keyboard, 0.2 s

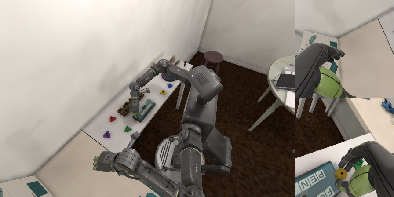R -82 1015 689, 1 100 1, -2 1 -100, 22, tips 15 29 125, 24 66 125, 7 65 124, -10 43 56, -22 42 51. L -156 707 215, 0 100 0, 94 0 -33, 96, tips 15 12 123, 21 -106 124, 4 -106 125, -13 -107 122, -28 -104 102. Base. Camera 1087, 0 77 64, 100 0 0

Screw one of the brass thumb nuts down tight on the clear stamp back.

R> z14 thumb 0 -7 0 index 0 5 0 middle 0 4 0 ring 1 -1 3 little 0 -1 3 L> a1
